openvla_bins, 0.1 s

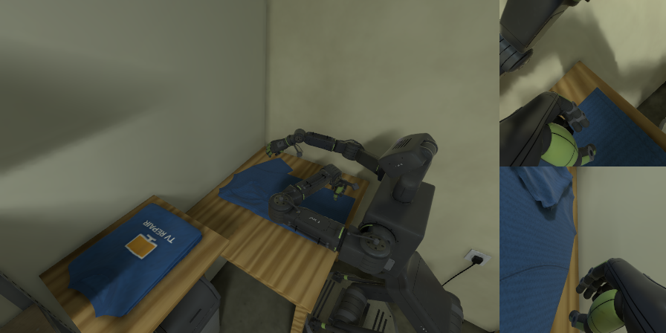R 147 -74 1499, -18 36 91, -96 14 -24, 26, tips 15 26 124, 21 68 126, 4 67 125, -13 67 122, -27 70 109. L 435 146 1183, 2 80 60, -70 43 -57, 26, tips 15 -26 124, 21 -67 126, 4 -67 125, -12 -68 122, -28 -70 109. Base. Camera 1745, -2 -80 -60

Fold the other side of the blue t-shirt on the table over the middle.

131 125 135 128 128 128 69 128 128 128 128 128 128 128 128 128 128 128 128 128 128 128 137 126 135 128 128 128 69 128 128 128 128 128 128 128 128 128 128 128 128 128 128 128 128 128 128
